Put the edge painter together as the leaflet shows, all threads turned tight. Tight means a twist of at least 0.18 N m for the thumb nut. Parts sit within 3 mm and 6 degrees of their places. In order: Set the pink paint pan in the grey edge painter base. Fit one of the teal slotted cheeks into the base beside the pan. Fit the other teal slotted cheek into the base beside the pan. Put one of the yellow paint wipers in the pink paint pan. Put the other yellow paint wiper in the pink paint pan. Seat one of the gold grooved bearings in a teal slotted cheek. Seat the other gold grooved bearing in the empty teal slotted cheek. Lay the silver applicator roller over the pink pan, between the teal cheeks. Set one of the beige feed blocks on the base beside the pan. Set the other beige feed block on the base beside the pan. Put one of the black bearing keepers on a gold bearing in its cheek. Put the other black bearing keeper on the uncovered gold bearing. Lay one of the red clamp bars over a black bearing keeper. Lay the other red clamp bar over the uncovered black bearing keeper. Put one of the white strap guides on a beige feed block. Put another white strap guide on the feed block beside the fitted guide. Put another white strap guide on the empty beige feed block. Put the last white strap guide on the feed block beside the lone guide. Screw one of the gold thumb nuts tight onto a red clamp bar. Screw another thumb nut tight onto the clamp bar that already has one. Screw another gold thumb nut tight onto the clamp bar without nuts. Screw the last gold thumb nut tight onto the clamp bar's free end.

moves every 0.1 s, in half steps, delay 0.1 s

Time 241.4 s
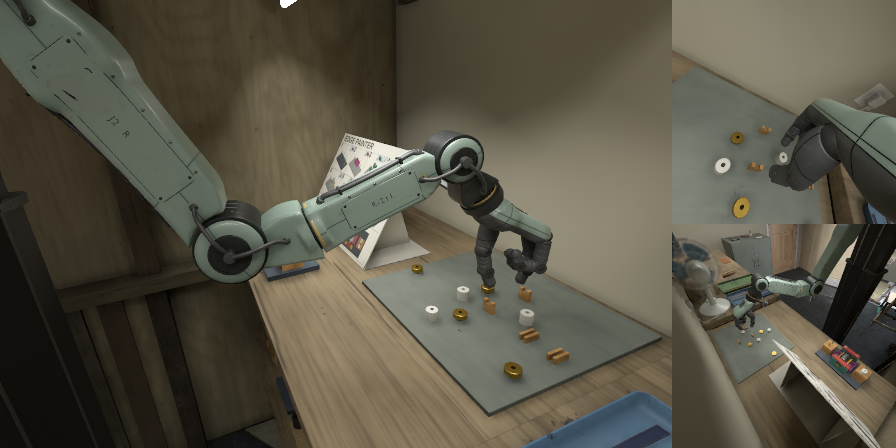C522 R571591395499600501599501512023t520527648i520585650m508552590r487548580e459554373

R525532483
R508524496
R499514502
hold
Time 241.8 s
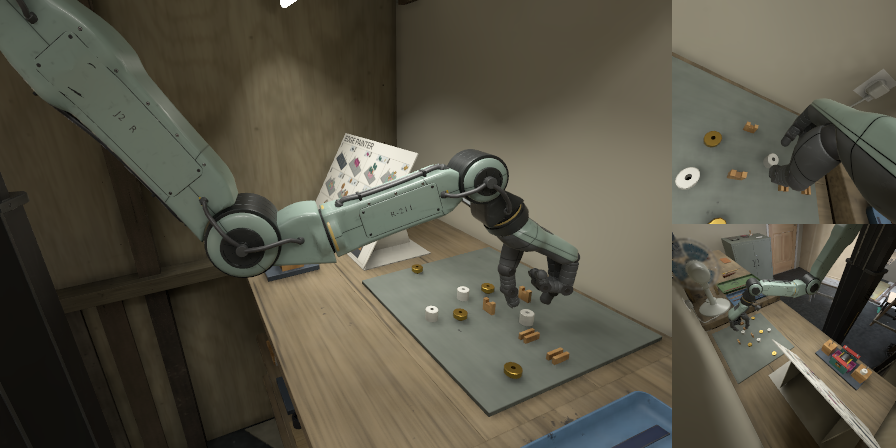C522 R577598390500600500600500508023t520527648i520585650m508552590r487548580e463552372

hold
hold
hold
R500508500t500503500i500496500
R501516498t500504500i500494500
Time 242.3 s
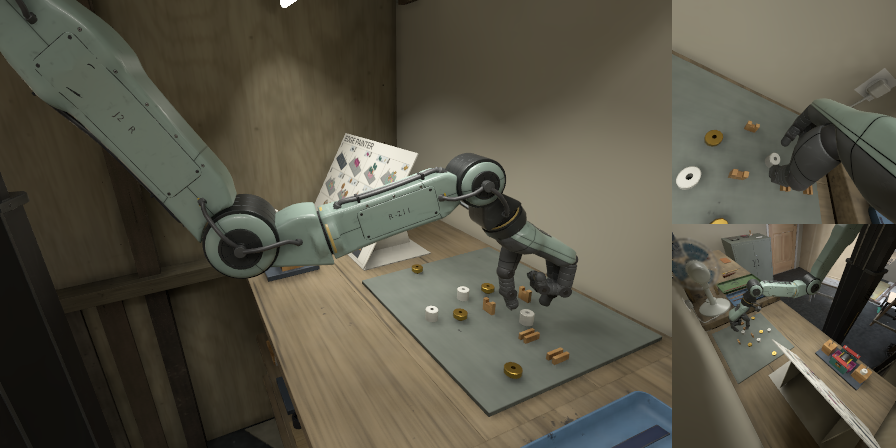C522 R577598391500600500600500508023t520527648i520585650m508552590r487548580e463553372

R501526498t500504500
R500530500t500504500i501494500
R500524500t500503500i501494500
R500514500t500503500i501494500
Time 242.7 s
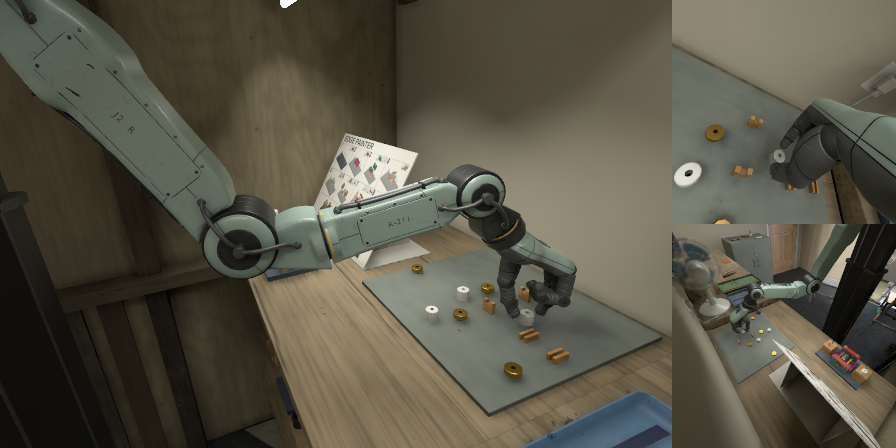C522 R577604390500600500600500508014t520532648i521578650m508552590r487548580e462553372

R500506500t499503500i500494500
R500502500t499504500i500494500
Rt500504500i501494500
Rt501503499i501496498m499500499r500500499
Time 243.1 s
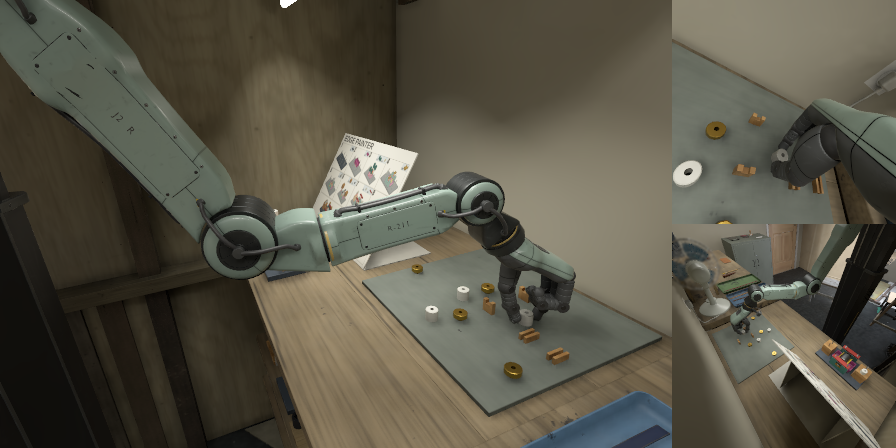C522 R577605390500600500600500508009t519535649i521573651m508552590r487548580e462553372

Rt501508498i501492497m500500496r500500497
Rt502513496i502488495r500500496
Rm500500496r500500496
Rt502513497i502488496m500500496r500500496
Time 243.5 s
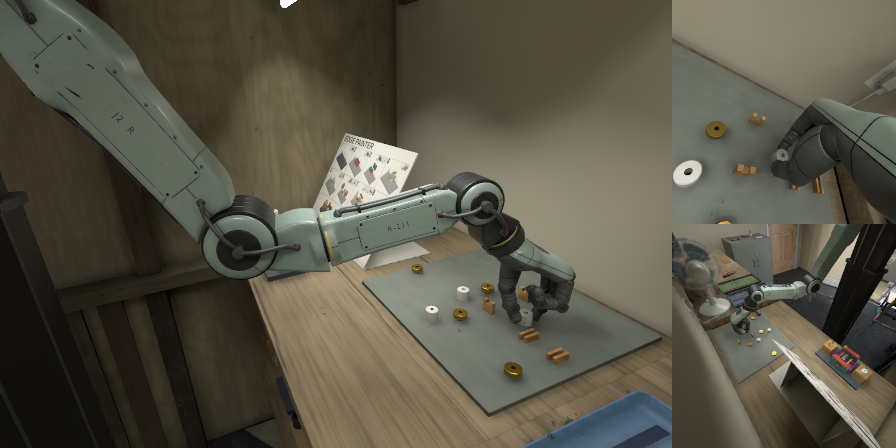C522 R577606390500600500600500508007t519535648i521571650m508552587r487548577e462553372

Rm500500496r500500497
Rm500500496r500500497
R500498500m500500496r500501497
R499488502
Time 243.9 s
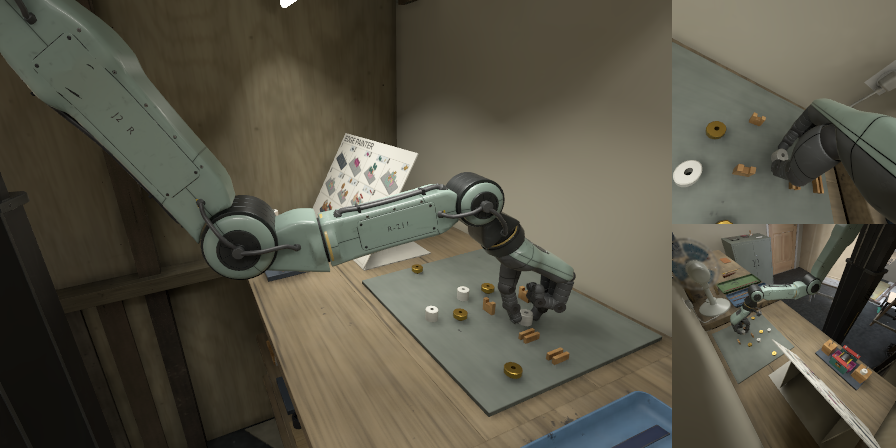C522 R577606390500600500600500508007t519536648i522571650m508553581r487548572e462553372

R494474504m500500497r500501497
R477464518500494500500m500500497r500501497
R455460536500486500500
R434464554500480500500m500501498r500502498
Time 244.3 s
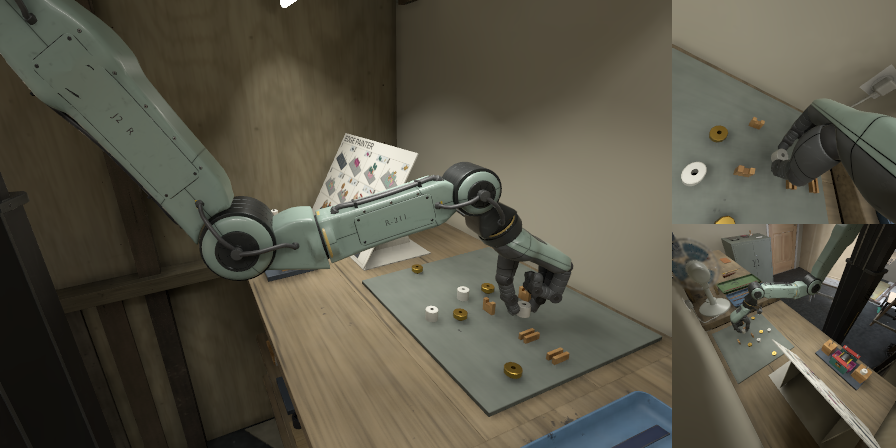C522 R574599393501600500599499511007t519536648i522571650m508553577r487550569e458555372

R422470567501476503500
R414476571501474503500
R411480572499472502500
R411484572499472502500
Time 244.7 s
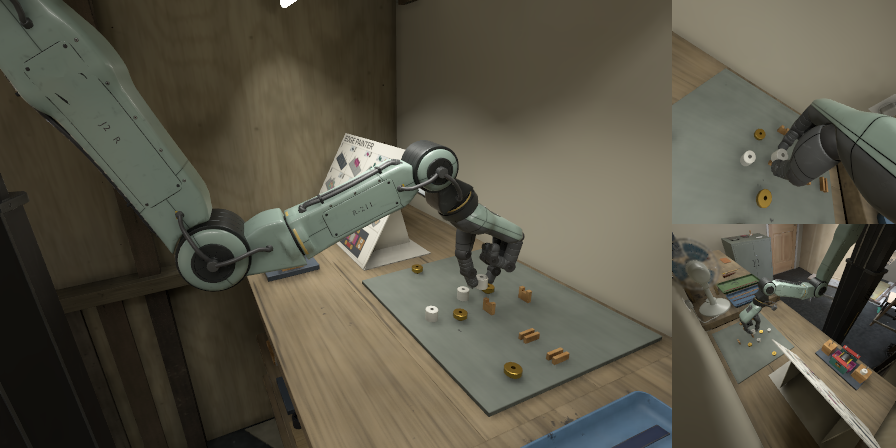C522 R556593408501600500596499529007t519536648i522571650m508554576r487552567e446560374

R411486572501472503500
R411486574501472503500
R411486574501472503500
R411486572501472503500
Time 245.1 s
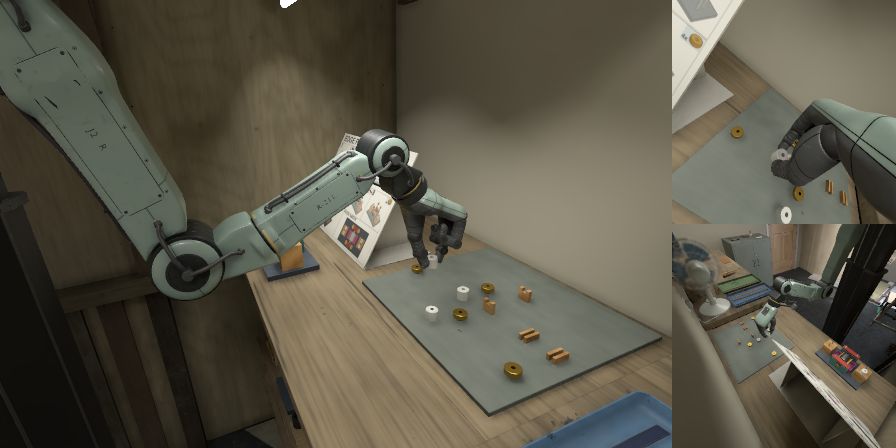C522 R537589424501600500588499548007t519536648i522571650m508554576r487552567e436563375

R411486572499472502500
R411486574499472502500
R411486574501472503500
R411486572501472503500
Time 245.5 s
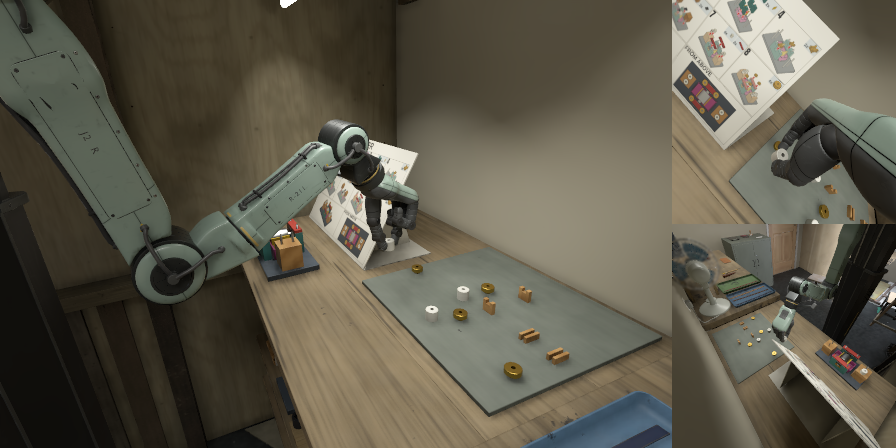C522 R520586437501600499577499563007t519536648i522571650m508554576r487552567e431564376

R411484572501472503500
R411484574501472503500
R411486574501472503500
R411486574501472503500
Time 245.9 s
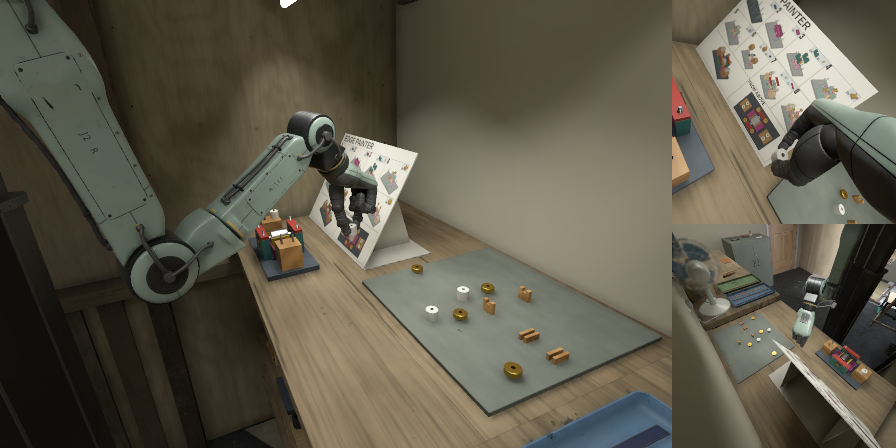C522 R498582455501600499561500580007t519536648i522571650m508554576r487552567e426564378

R411484574501472503500
R411484572501472503500
R411486572501472503500
R411486574502472501500
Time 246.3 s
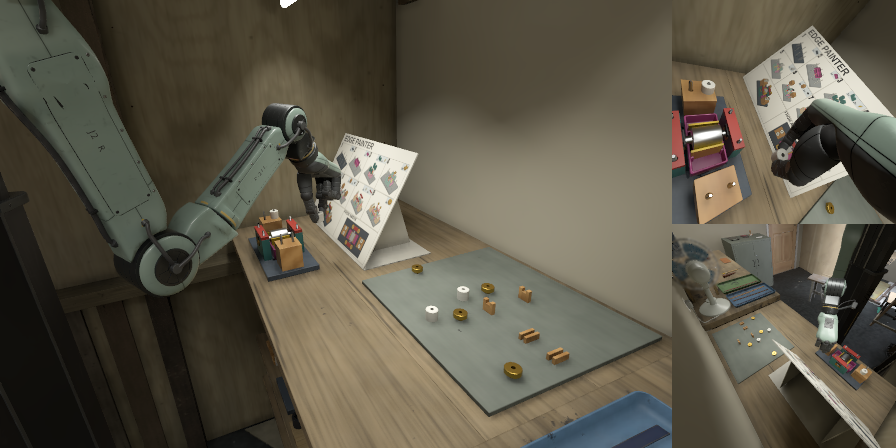C522 R478579471501600500543500590007t519536648i522571650m508554576r487552567e425564383

R411484574502472501500
R409486574499474502500
R411490572499474502500
R417496570501474503500
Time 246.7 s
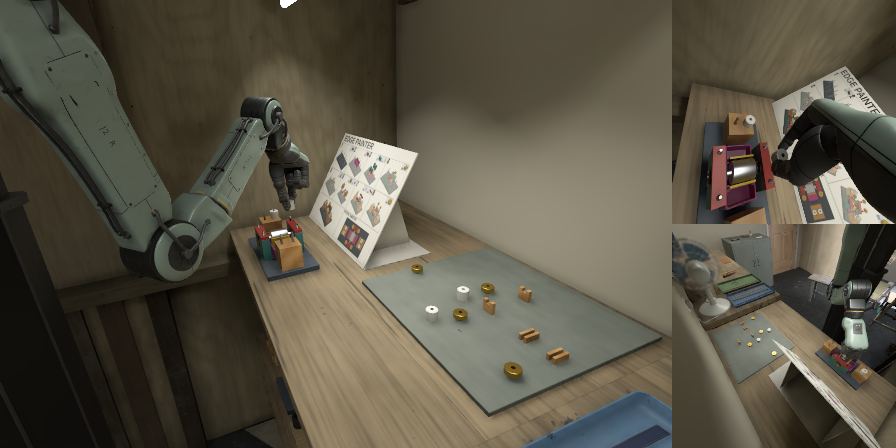C522 R459576487502600499524501597007t519536648i522571650m508554576r487552567e424562392

R423504561501476503500
R440514548502482501500
R460524533502488501500
R480524517
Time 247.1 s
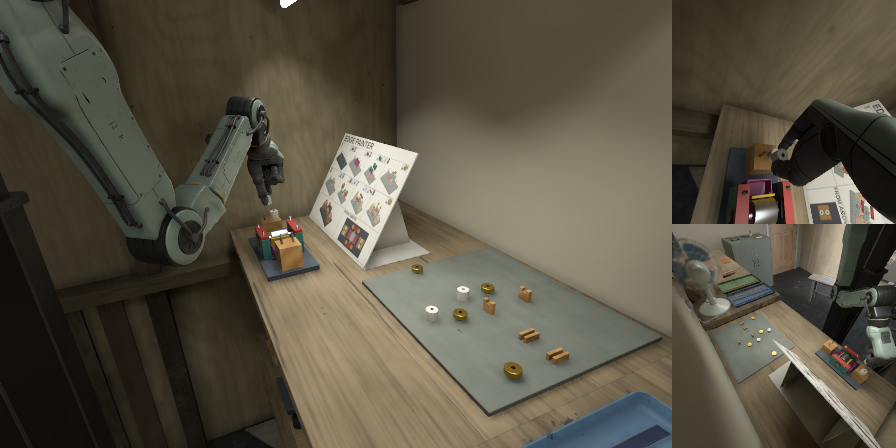C522 R444578499502600499508501600007t519536648i522571650m508554576r487552567e422560397

R494520504
R500512500502498501500
R500504500502498501500t503513497
hold
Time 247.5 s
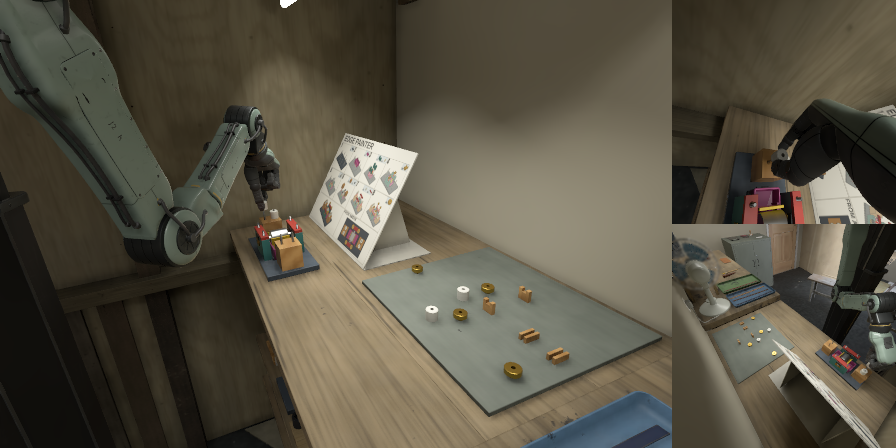C522 R443581501501600500506500600007t519536648i522571650m508554576r487552567e422561396

hold
hold
R501500498503500499500
R499502497505500497500
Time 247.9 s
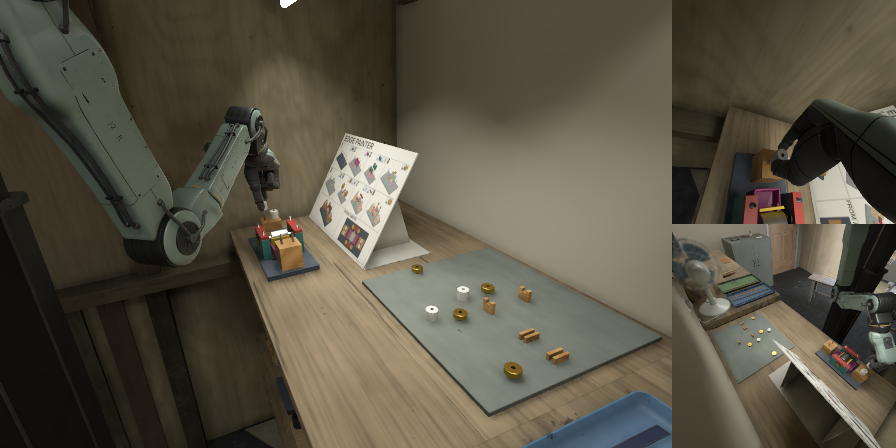C522 R443581501501600500506499600007t520536649i521571650m508554576r487552567e422561396

R498504499506500496500
R498508499
R498510499
R500512500
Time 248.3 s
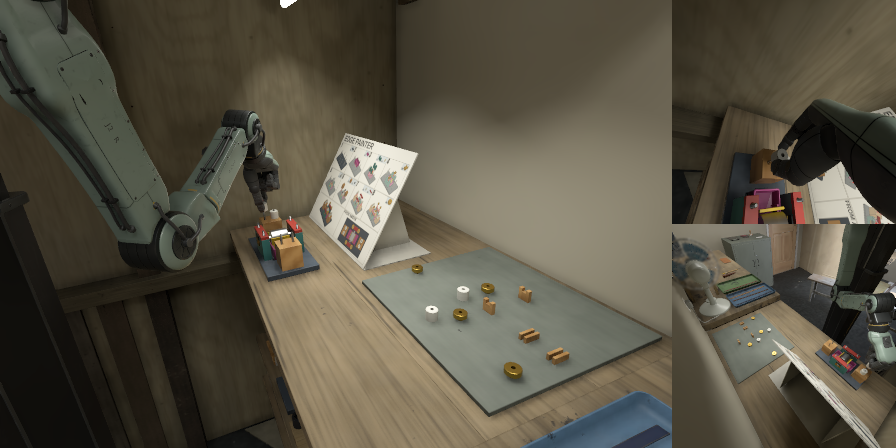C522 R442582501503600503506497600007t520536649i521571650m508554576r487552567e421562394

R500512500
R500510500
R500510500
R500510500
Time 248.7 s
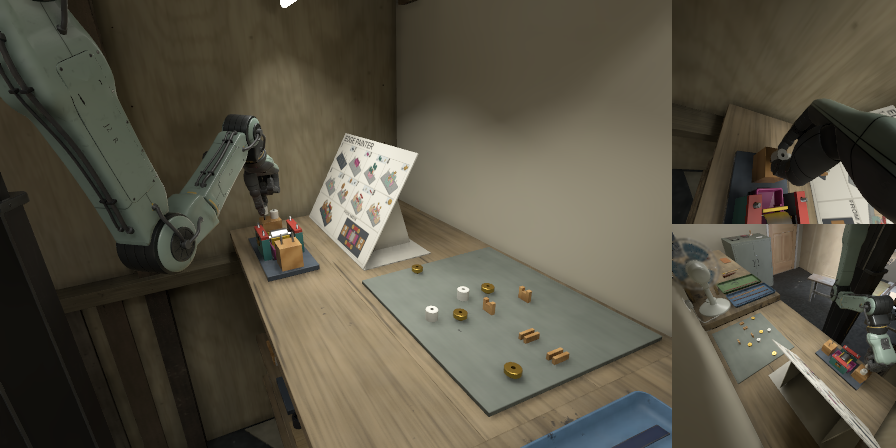C522 R442585501503600503506497600007t520536649i522571650m508554576r487552567e420562392

R500510500
R500510500
R500510500
R500510500
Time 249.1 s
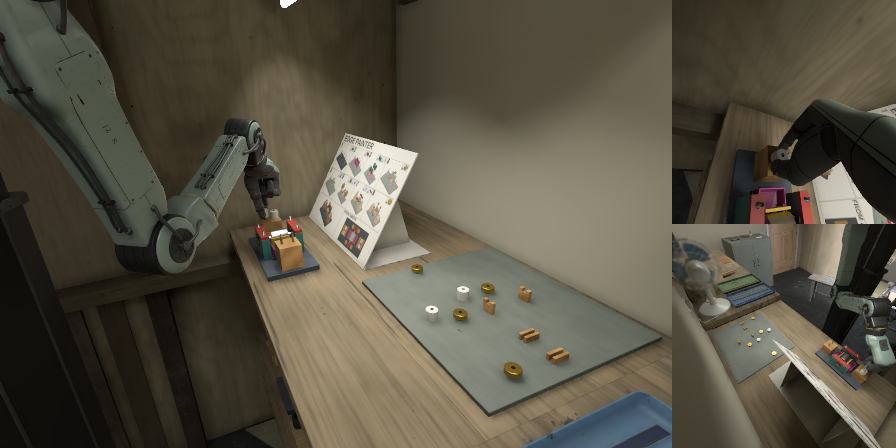C522 R442587501503600503506497600007t520536649i522571650m508554576r487552567e420562392

R500508500
hold
hold
Ri502489497
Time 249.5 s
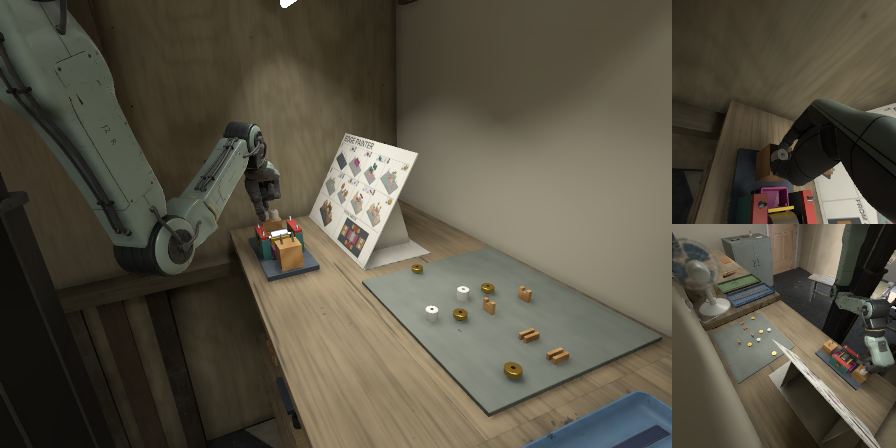C522 R442589501503600503506497600007t520536649i522571650m508554576r487552567e420562391

hold
R500500500t501507498i501494498
R500502500t500499500i500499500
Ri500500499
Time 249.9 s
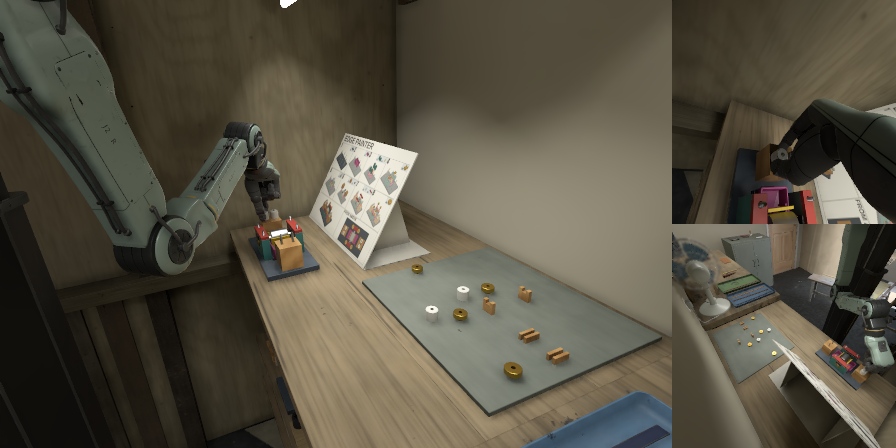C522 R442589501503600503506496600008t520536649i522572650m508554576r487552567e420562391

Rt500499500
Rt500499500i499501500
Rt500499500i499501500
Rt500495500i499505500m500500501r500500501
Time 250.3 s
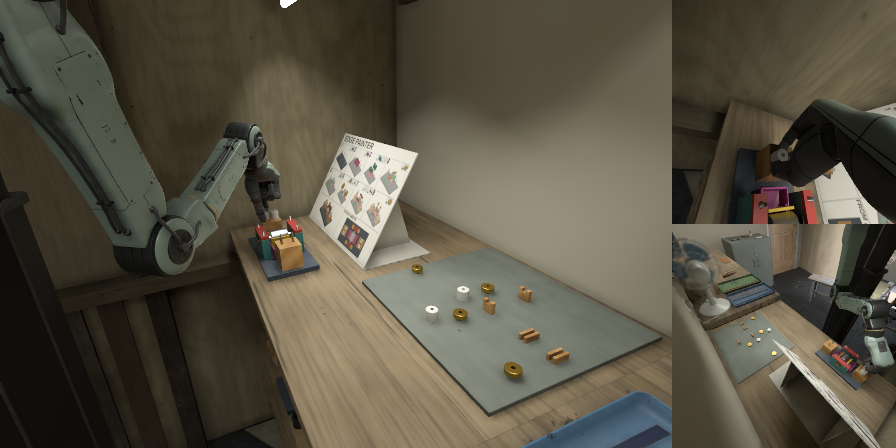C522 R442589501503600503506497600011t520534649i521573650m508554576r487552567e420562391

Rt500492500i499510500m500500502r500498506
Ri499511500m500499508
Rt500497500m500499506r500499506
Rm500497506r500499506
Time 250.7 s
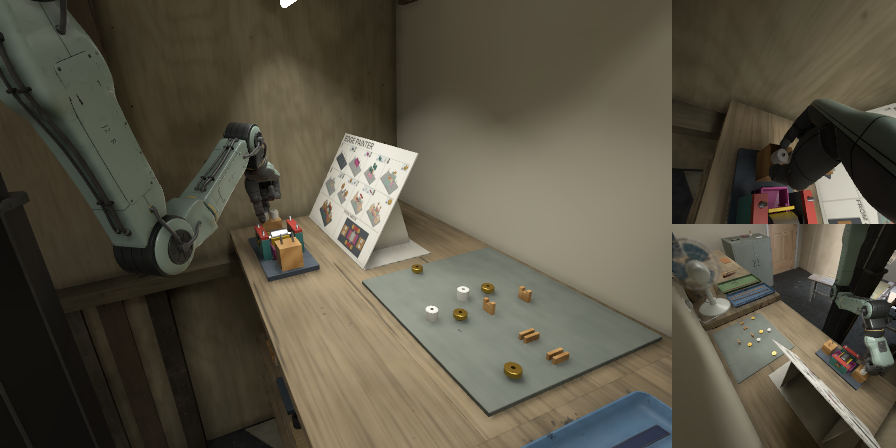C522 R442589501503600503506497600022t520527649i520582650m508553579r487550572e420562391

Rm500498505r500499506
hold
hold
Rm500501502
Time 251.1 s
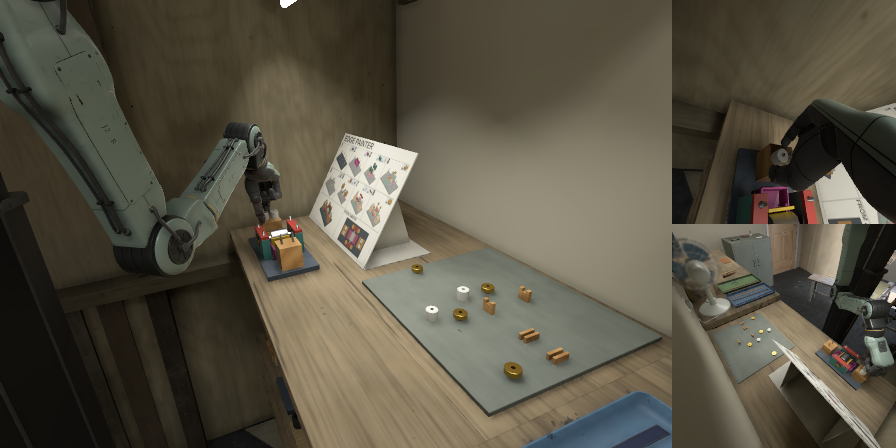C522 R442589501503600503506496600023t520526649i520585650m508551588r487549579e420562391

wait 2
R500498500m499501502
R500490500
R500476500
R506466494
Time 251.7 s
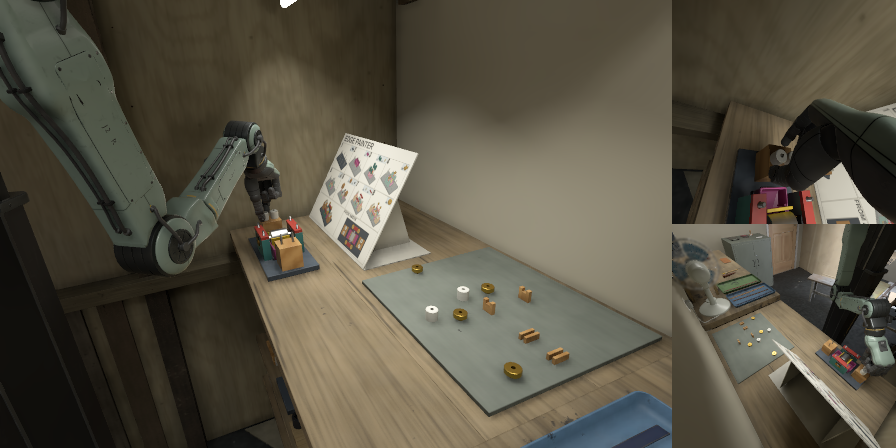C522 R442587501503600503506496600023t520526649i520586650m508552590r487549579e420562392

R516460482498504499500
R535462463497508501500
R558474439499512502500
R572488420500514500500
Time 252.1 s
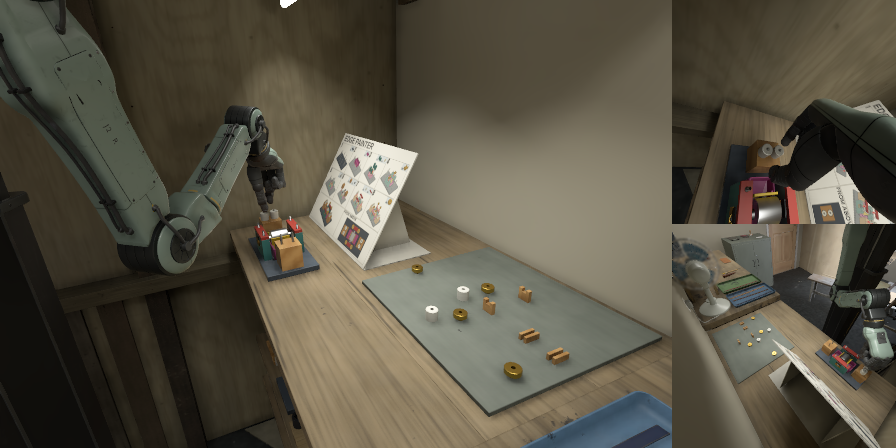C522 R450579493503600503511497599023t520526649i520586650m508552590r487549579e422563390

R579498412498514499500
R579504410497516501500
R581510411497516501500
R581512413497516501500
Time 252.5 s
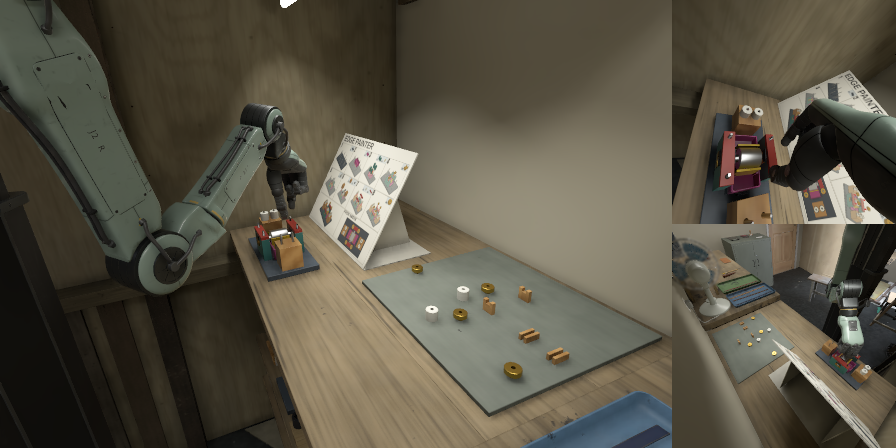C522 R467579473502600503523497597023t520526649i520586650m508552590r487549579e422565379

R581512413498516499500
R581512411498516499500
R581512411498516499500
R581512411496518501500
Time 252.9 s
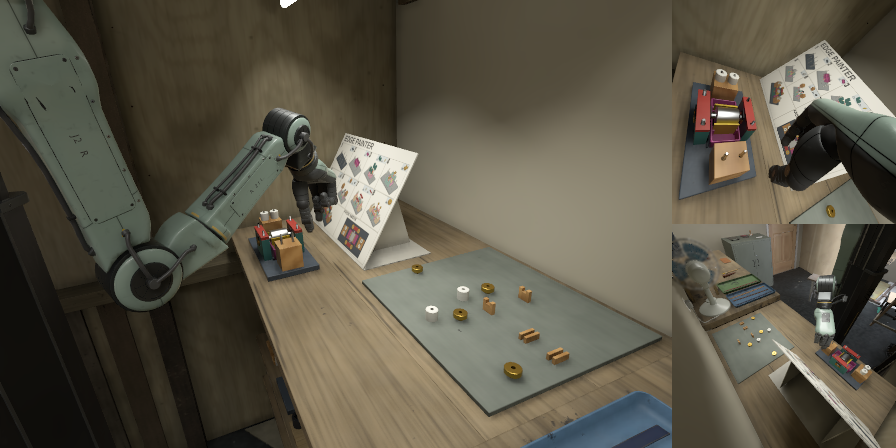C522 R485582454502600502534497594023t520526649i520586650m508552590r487549579e421566373

R581512413496518501500
R581512413498516499500
R581512411498516499500
R581510411498516499500
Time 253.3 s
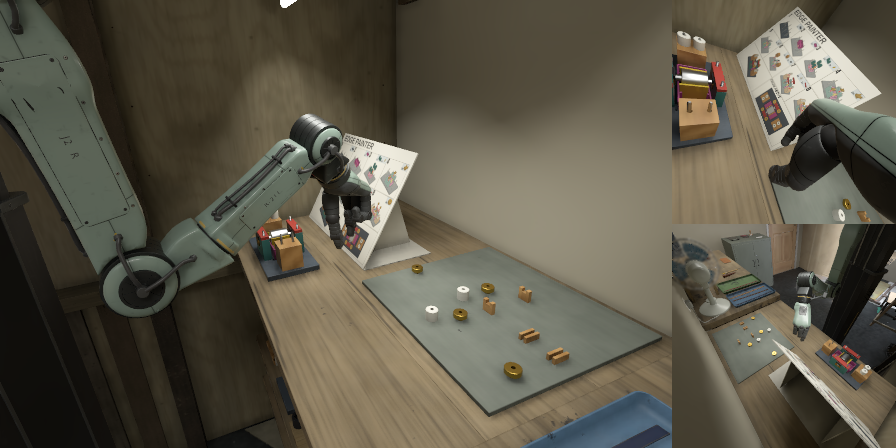C522 R501584436501600502545498589023t520526649i520586650m508552590r487549579e422566371

R581512413498516499500
R581512413496516499500
R581514413496516501500
R580520415497516501500
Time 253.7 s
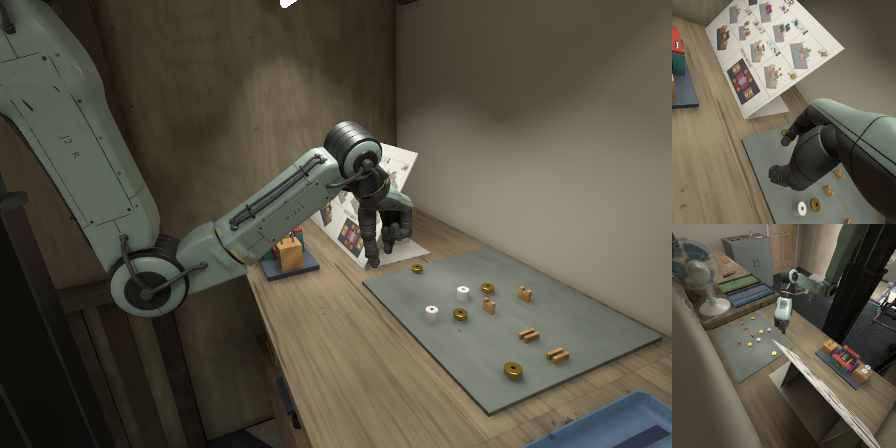C522 R520587415500600501556499583023t520526649i520586650m508552590r487549579e431564369

R578524416498516499500
R568530427498514499500
R549538446498512499500
R529538467
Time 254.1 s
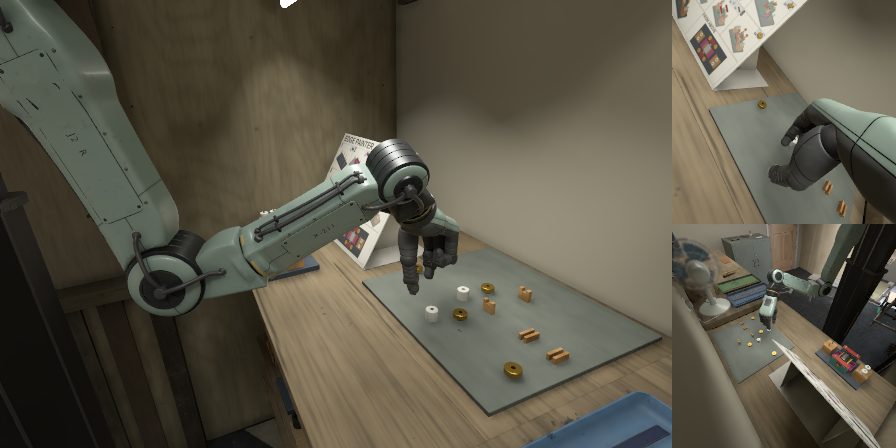C522 R535593399499600501565500576023t520526649i520586650m508552590r487549579e438563367

R513532485
R505520497
R500510500
hold
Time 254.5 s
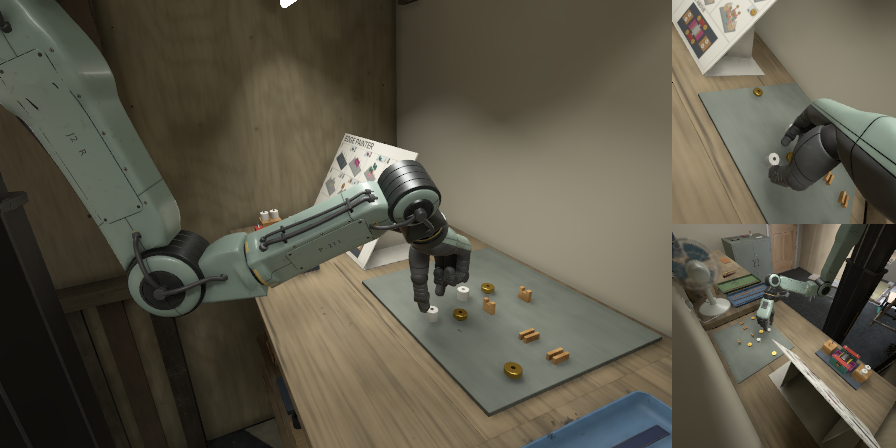C522 R536598397500600500565500576023t520526649i520586650m508552590r487549579e438563366

hold
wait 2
R500508500t500504500i500497500
R500518500t500505500i500496500
R499526502i500495500
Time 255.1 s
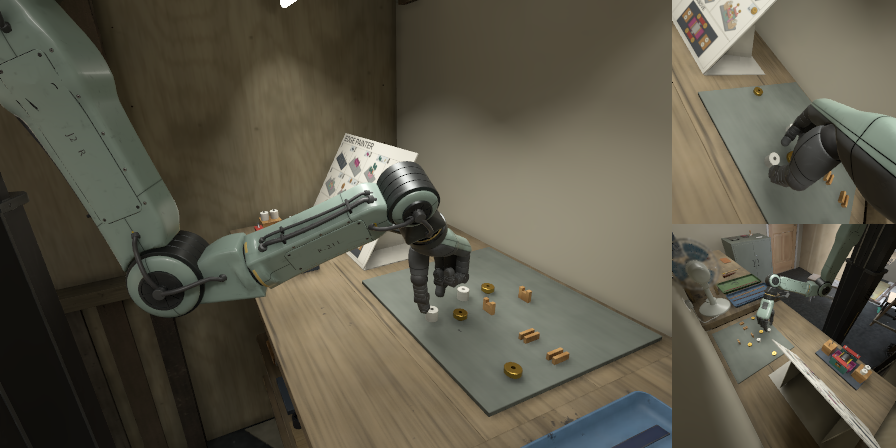C522 R536599397500600500565500576021t520528649i520584650m508552590r487549579e437563366

R499530502t499504500i500495500
R500524500t499504500i500495500
R500516500t499504500i500495500
Rt500504500i500495500
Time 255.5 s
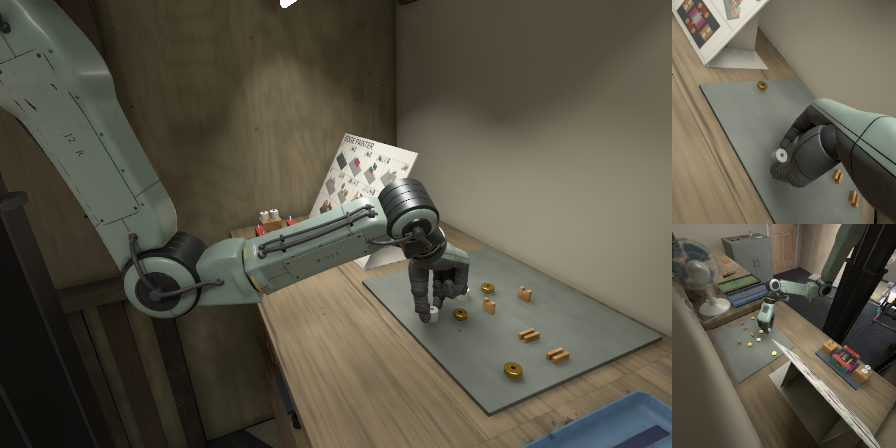C522 R536605397500600500565500576014t519533649i520579650m508552590r487549579e436563366

Rt500504500i500495500
Rt500504500i500495500
Rt500502499i500497499
Rt501506498i501493498m500500498r500500499
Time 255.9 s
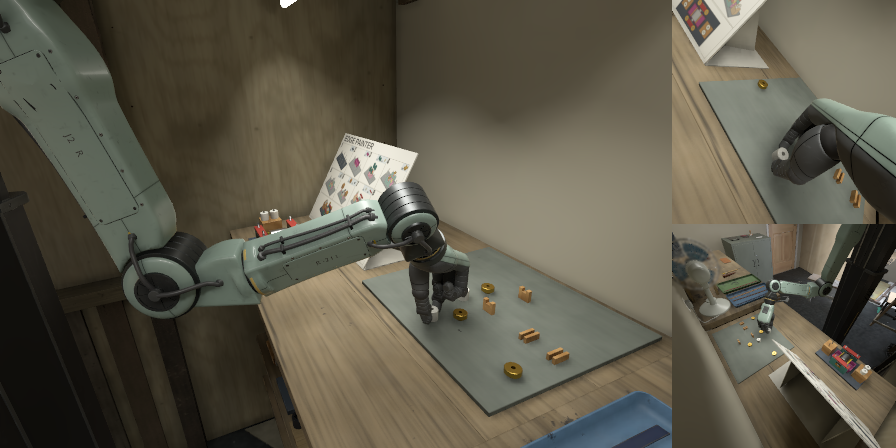C522 R536605397500600500565500576008t519537649i521575651m508552590r487549579e436563366

Rt501511496i502489496m501499496r500500496
Rt501513496i502488496
Rt501512497m500500496r500500497
Rm500500496r500500497
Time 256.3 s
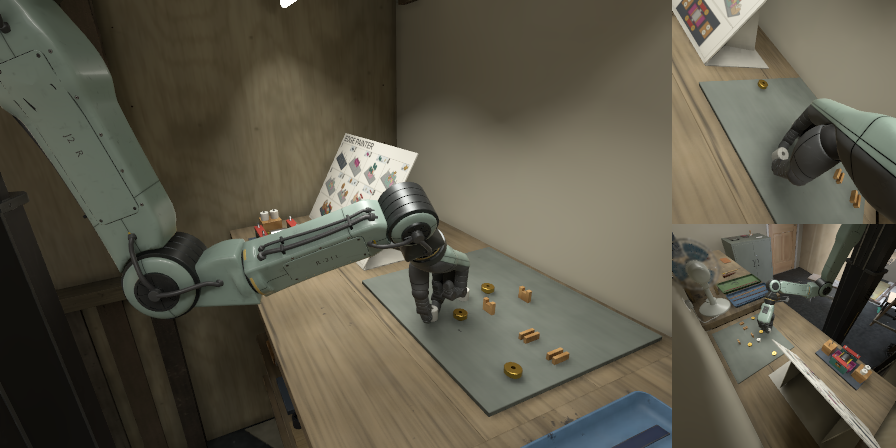C522 R536605397500600500565500576006t520538648i521573650m508551586r487549576e436563366

Rm500500496r500500497
R500498500m500500496r500501497
R500488500m500500496r500501497
R495474503
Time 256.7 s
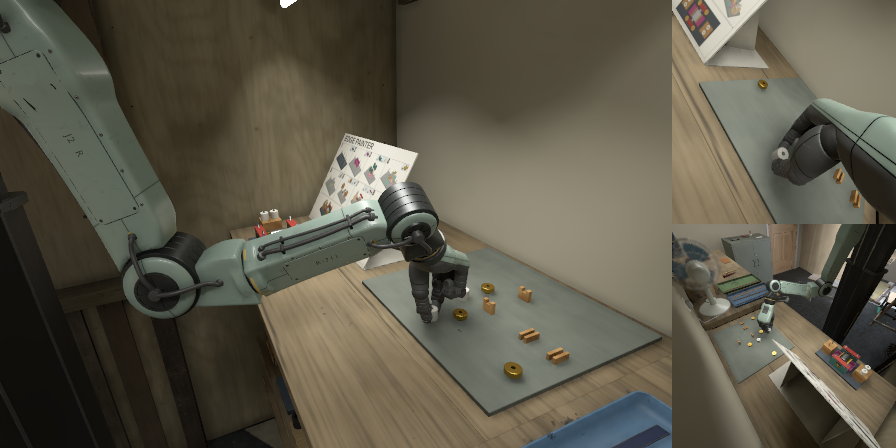C522 R536605397500600500565500576006t520538648i521573650m508552581r487550572e436563366

R480462517500498500500m500500497r500501497
R459456535500496500500
R441454552500494500500m500501498r500501498
R427458565500492500500
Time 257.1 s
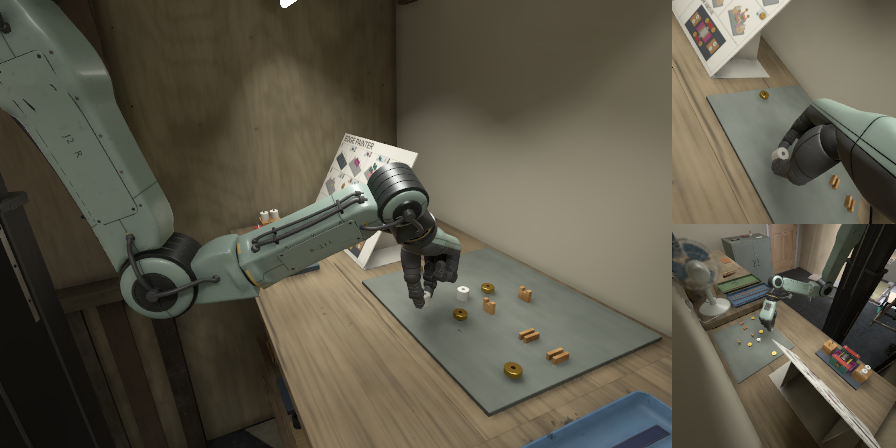C522 R530596403501600500564500577006t520538648i521573650m508552578r487551569e432564367

R423464570500492500500m500502498r500501499
R420468571501492503500
R418472572501490503500
R420472573501490503500
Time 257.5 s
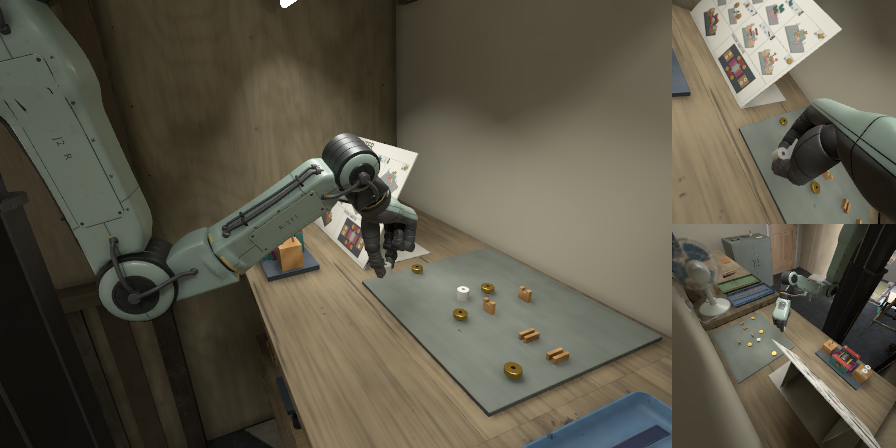C522 R513588418501600500559500581007t520538648i521573650m508554576r487552568e422566368

R420474571501492503500
R418474572501492503500
R418474572502490501500
R420474571502490501500
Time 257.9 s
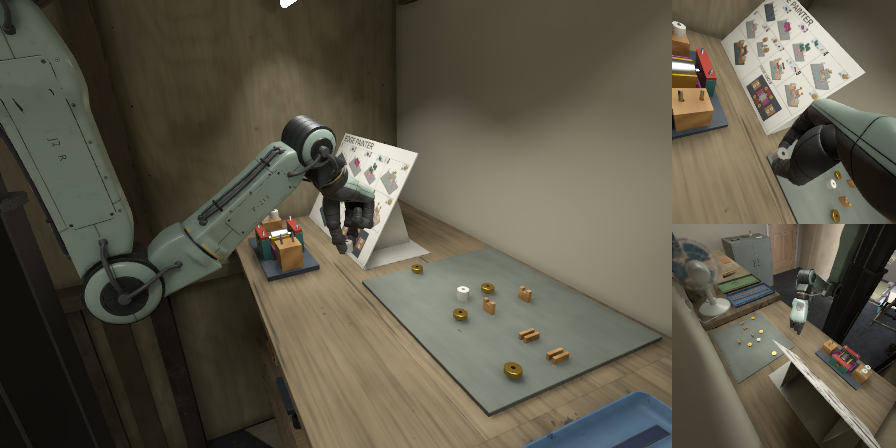C522 R497583432501600499554500584007t520538648i521573650m508554576r487552568e418566368

R420476573501492503500
R420478573501492503500
R426486566502492501500
R435496559502492501500
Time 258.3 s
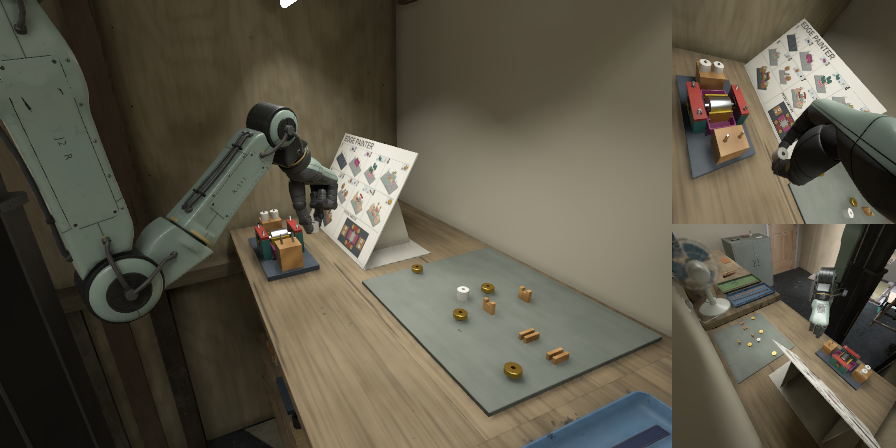C522 R479578448501600499549500587007t520538648i521573650m508554576r487552568e416566369

R450508545501494503500
R465518529501496503500
R483522513
R496520505
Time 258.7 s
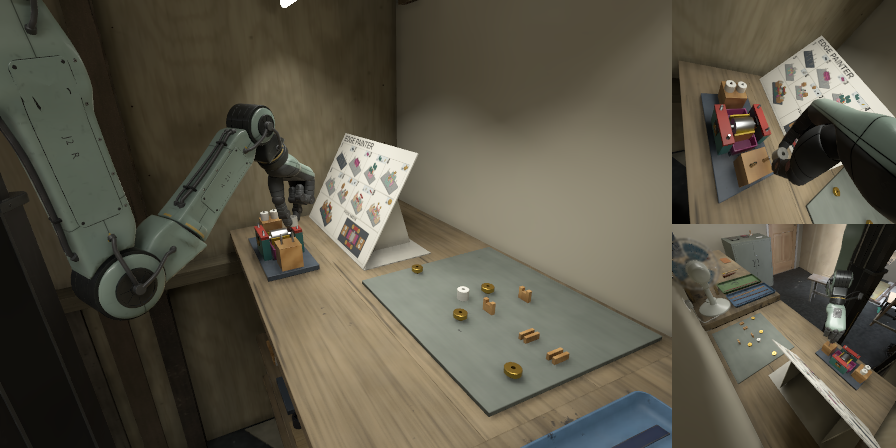C522 R467580458500600500545500589007t520538648i521573650m508554576r487552568e415566369

R502510501
hold
hold
hold
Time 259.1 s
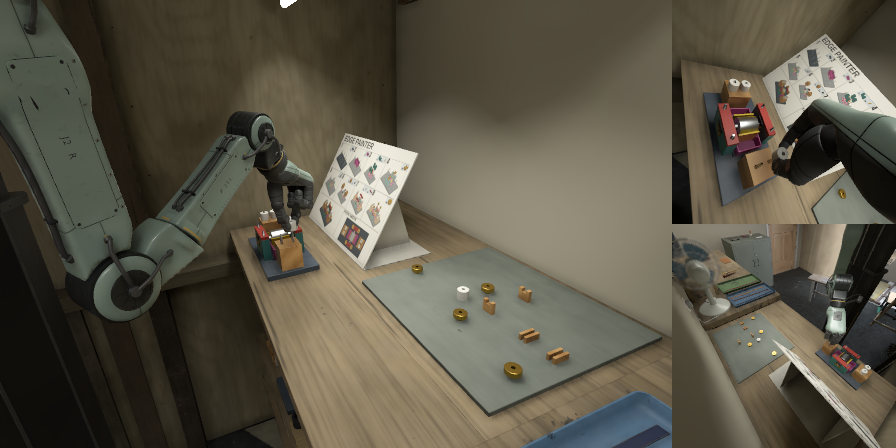C522 R467581459500600500545500589007t520538648i521573650m508554576r487552568e414566368

hold
R500502500502500501500
R500504500503500503500
R501506498
R501508498
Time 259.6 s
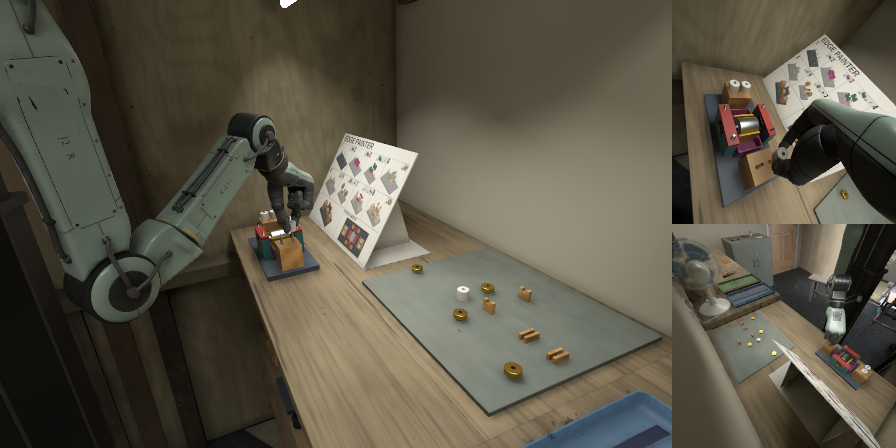C522 R467582459499600501545499589007t520538648i521573650m508554576r487552568e414566368

R500510500
R500512500
R500510500
R500510500
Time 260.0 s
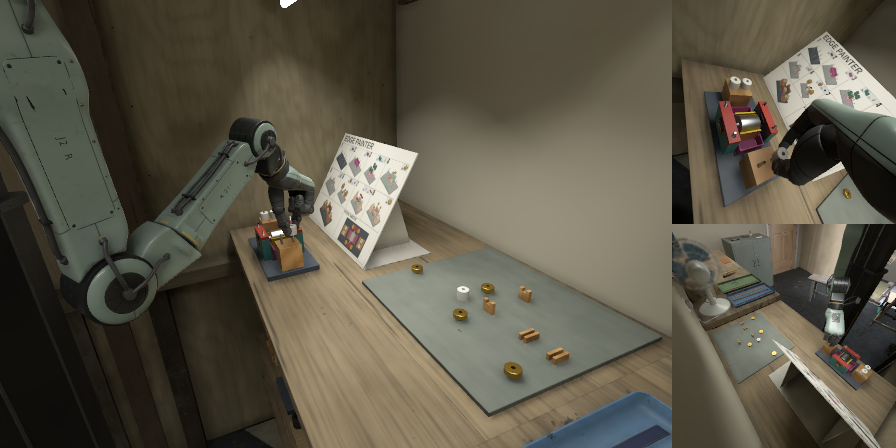C522 R467585459499600501545499589007t520538648i521573650m508554576r487552568e413566367

R500510500
R500510500
R500510500
R500510500
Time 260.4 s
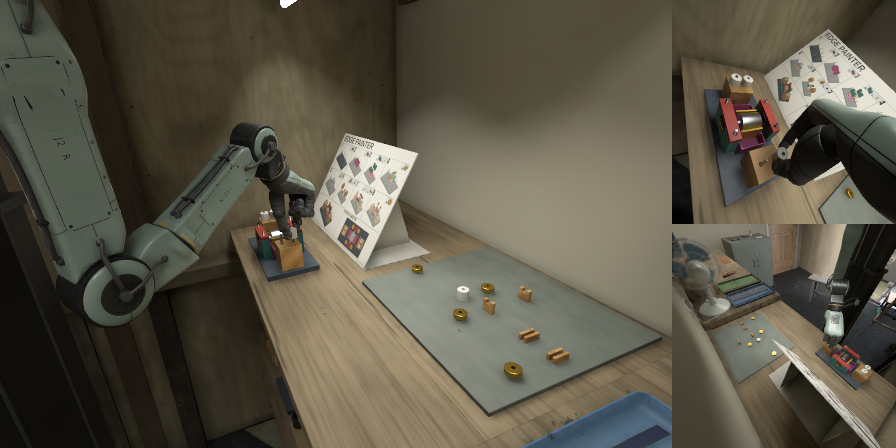C522 R467587459499600501545499589007t520538648i521573650m508554576r487552568e413566366

R500510500
R500510500
R498508499
hold
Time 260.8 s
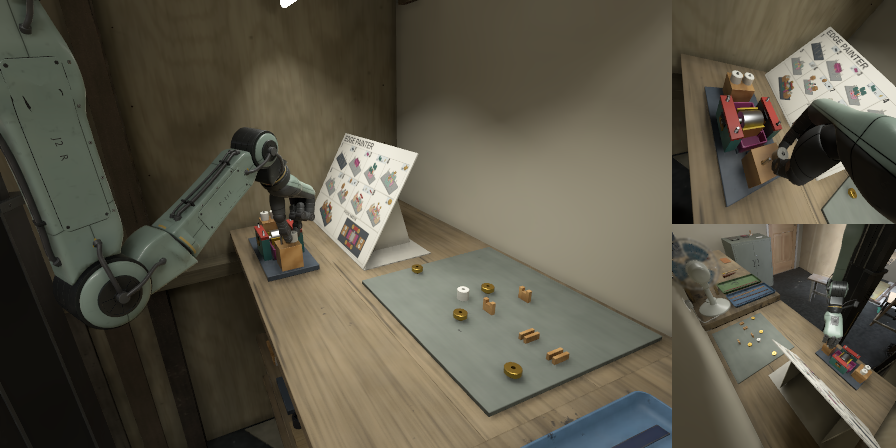C522 R467589459499600501545499589007t520538648i521573650m508554576r487552568e412566365

hold
hold
Rt500506499i501494499
R502502501t500499500i500499500
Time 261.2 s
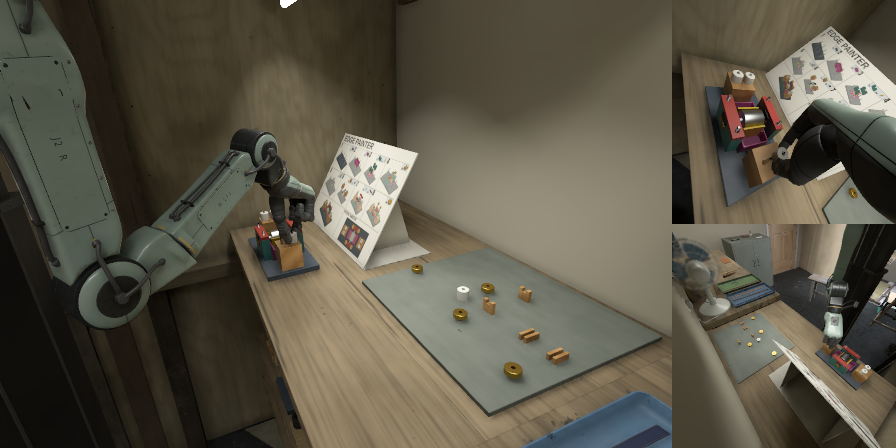C522 R467589459499600502545499589007t520537648i521574650m508554576r487552568e412566365

Ri500501500
R500502500
Rt500500499i500501500
Rt500499500i500501500
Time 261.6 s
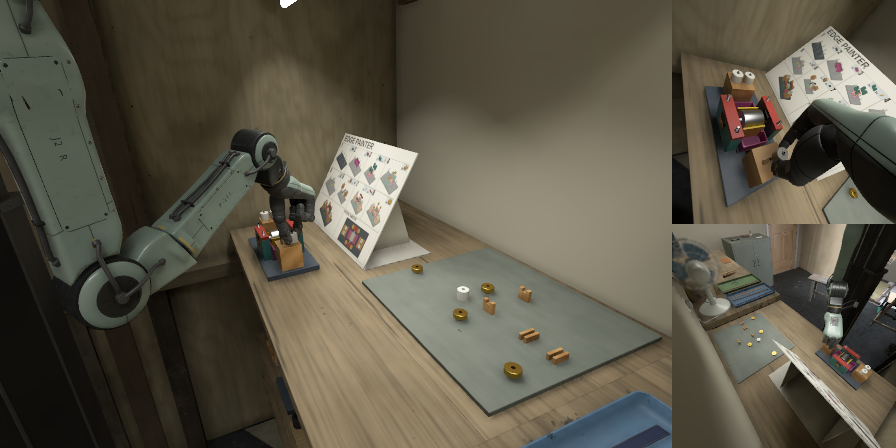C522 R467589459499600502545499589010t520536648i521575650m508554576r487552568e412566365

R500498500t500495500i499505500m500500501r500500501
R500494500t500491501i498510500m500500502r500498505
R500484500i499508500m500498508r500497508
R501474498t500496500m500499505r500497508
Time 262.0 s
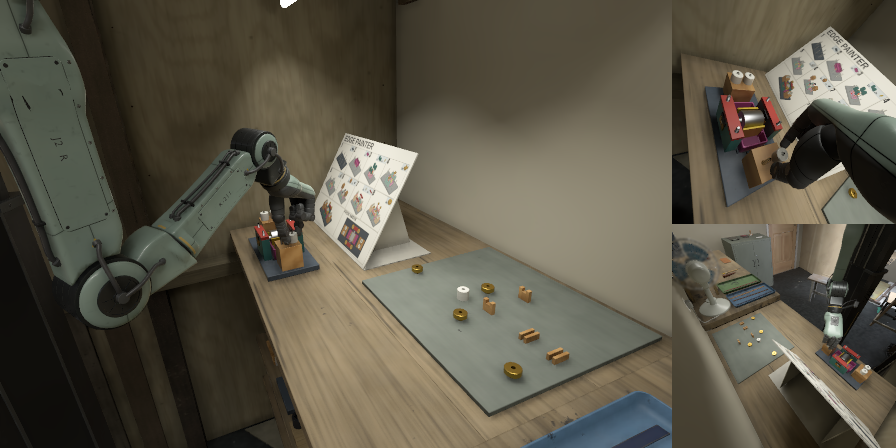C522 R467588459499600502545499589021t519528649i520584650m508553579r487550572e412566365

R505464497m500499509r500499506
R514460494m500498505r500500504
R538468481500502500500m500499505
R563480468500504500500m499500503
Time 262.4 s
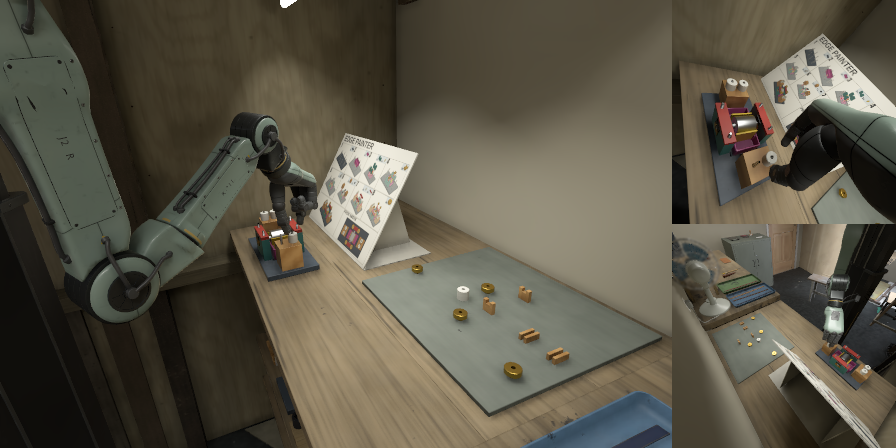C522 R471580457499600502545499589021t519528648i520585650m508551587r487549579e415566369

R583492457500506500500r500500501
R596500451498506499500m500501502
R599508448498506499500m500501501
R598512450498506499500
